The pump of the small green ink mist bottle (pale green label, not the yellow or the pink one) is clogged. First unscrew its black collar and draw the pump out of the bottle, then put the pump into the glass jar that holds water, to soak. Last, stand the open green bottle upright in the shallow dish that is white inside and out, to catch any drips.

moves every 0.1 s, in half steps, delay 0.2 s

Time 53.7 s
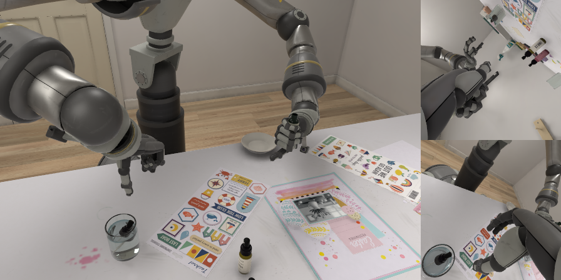C533 R471590363500600499536501593052t513506605i520569605m505571605r492534556l482533550e402516371 L549593385520488403598510519000t545416565i520461547m504472551r490473550l476464560e565555497

R587464542502522500500t500509500i500495500m500495500
R587464542502522500500t500503500m500496500
R587464542500524500500t500503500
R587464542500524500500t500503499i500498499m500496499
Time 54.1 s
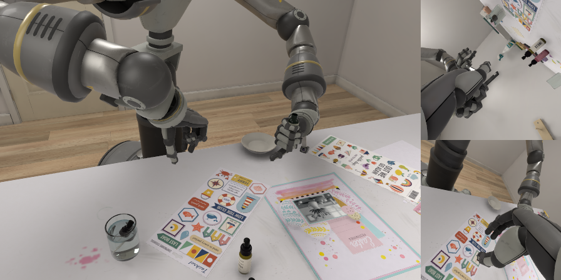C533 R488583371499600500549501587031t513517605i520561605m505561605r492534556l482533550e408516367 L549593385520488403598510519000t545416565i520461547m504472551r490473550l476464560e565555497

R589464542500522500500t500501500i500499500m500499500
R589464540500522500500t500501500i500501500
R587464540500524500500i500501500e568488476
R587466542500522500500
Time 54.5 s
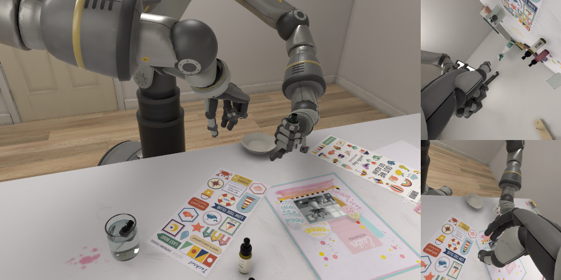C533 R509575381498600500564501577026t513520604i520558605m505558605r492534556l482533550e419516362 L549593385520488403598510519000t545416565i520461547m504472551r490473550l476464560e565555497

R585474541500520500500
R581488541500516500500
R573502536500510500500
R566514530
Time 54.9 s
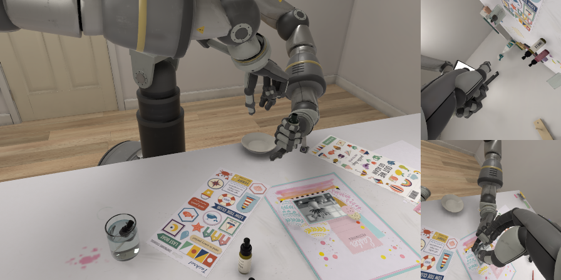C533 R527569390498600500575502566026t513520604i520559605m505558605r492534556l482533550e435514357 L549593385520488403598510519000t545416565i520461547m504472551r490473550l476464560e565555497

R560524528500502498500
R555526527
R545522523
R534516517
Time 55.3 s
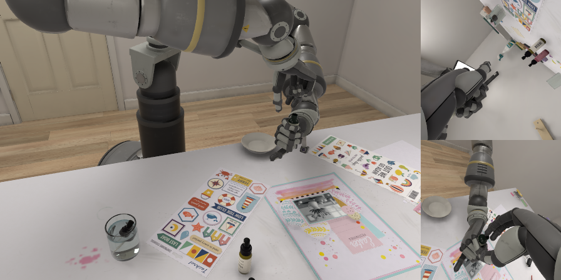C533 R541572397498600500577501563026t513520604i520559605m505558605r492534556l482533550e451514356 L549593385520488403598510519000t545416565i520461547m504472551r490473550l476464560e565555497

R517510509
hold
hold
hold
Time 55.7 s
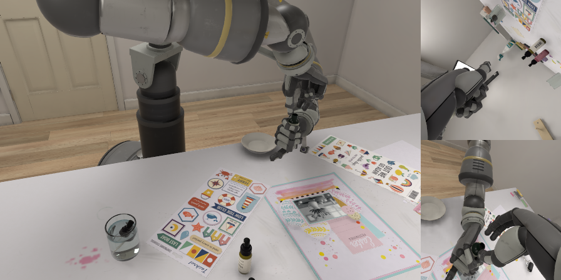C533 R547575400498600500578501563026t513520604i520559605m505558605r492534556l482533550e460515357 L549593385520488403598510519000t545416565i520461547m504472551r490473550l476464560e565555497

R500508500500500502500t500502500m500498500
R498516498497500504500t500505500i500496500m500495500
R498520498495500503500t500505500m500495500
R498520500495500503500t500505500m500495500
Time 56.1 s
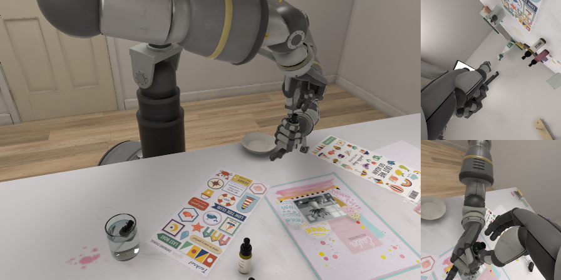C533 R547575400498600500578501563025t513520604i520559605m505558605r492534556l482533550e460515357 L549593385520488403598510519000t545416565i520461547m504472551r490473550l476464560e565555497

Rt500504500i500496500m500495500
R500504500t500504500m500495500
Rt500504500i500496500m500494500
Rt500505500i500496500m500494500
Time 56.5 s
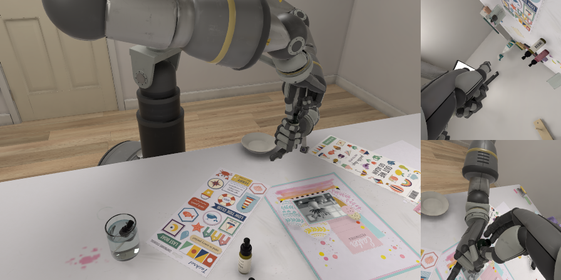C533 R547579400496600497577505563013t513527605i520553605m505551606r492534556l482533550e462516357 L549593385520488403598510519000t545416565i520461547m504472551r490473550l476464560e565555497

Rt500500499i500496500m500499499
Rt500499499i500496500
Ri500496500
Rt500503499i499500500m500498499
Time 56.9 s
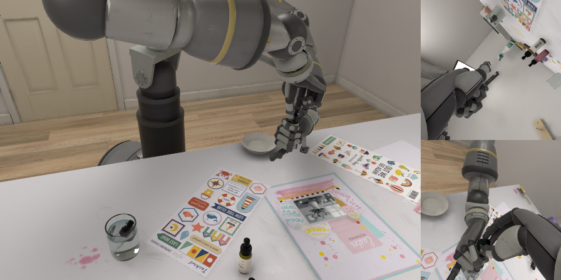C533 R547579400496600498577505563009t513528605i520549605m505549606r492534556l482533550e462516357 L549593385520488403598510519000t545416565i520461547m504472551r490473550l476464560e565555497

Rt500509498i499498499m500495499r500500499l500500499
Rt501512497i499496498m500494498r500500497l500500498
Rl501500498
Rm500493497l501500498
